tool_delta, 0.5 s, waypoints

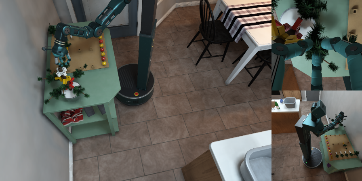R -478 956 815, -12 99 -7, 42 11 90, 18, tips 0 -16 153, 15 9 152, -16 9 152. Base. Camera 2048, 2 85 53, 100 -2 0

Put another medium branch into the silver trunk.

R500500500500500500504t500497500i501501500m499501500 B500500500
